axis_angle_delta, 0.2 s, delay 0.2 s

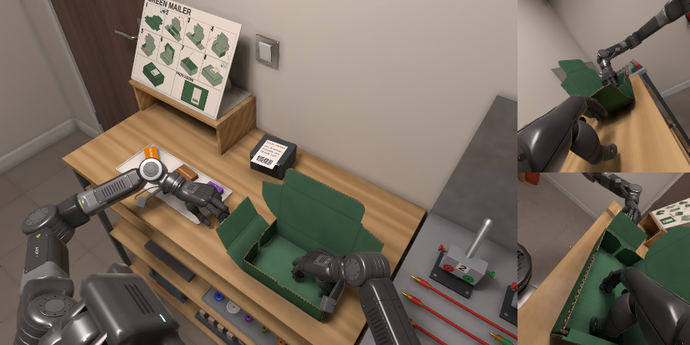R 545 -87 837, 1 0 -100, 6 100 0, 52, tips 15 13 124, 24 80 125, 6 81 125, -10 40 66, -21 39 60. L 520 218 865, 12 -54 -84, -25 80 -55, 52, tips 15 -13 124, 24 -80 125, 6 -80 125, -10 -40 66, -21 -39 60. Base. Camera 142 -248 1686, 53 44 -73, 63 -77 0

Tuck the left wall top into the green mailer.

right position: -0.1 -0.2 -1.6; rotation: -0.78 0.62 0.01 1.0; gripper: 5.7; thumb: 0.1 -0.2 0.0; index: 0.0 0.5 0.1; middle: 0.0 0.0 0.1; ring: 0.0 0.0 0.0; little: 0.1 0.0 0.0
left position: 0.2 -1.3 1.4; rotation: -0.72 -0.21 -0.67 1.1; thumb: 0.0 0.0 0.0; index: 0.0 0.0 0.0; middle: 0.0 0.0 0.0; ring: 0.0 0.0 0.1; little: 0.1 0.0 0.0
base: 0.0 0.0 0.0
